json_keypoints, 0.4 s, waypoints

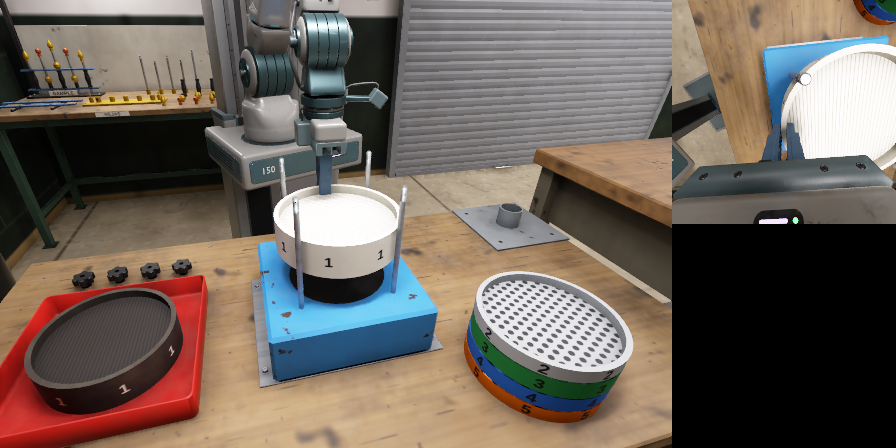R 453 -84 207, 0 0 -100, 94 -34 0, 7. Base. Camera 943 -386 461, -72 48 -50, 55 83 1
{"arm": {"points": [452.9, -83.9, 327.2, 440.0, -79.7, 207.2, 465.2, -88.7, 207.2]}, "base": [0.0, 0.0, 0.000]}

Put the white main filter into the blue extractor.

{"arm": {"points": [451.5, -83.1, 269.5, 443.0, -80.7, 149.4, 461.8, -87.3, 149.6]}, "base": [-0.1, 0.0, 0.000]}
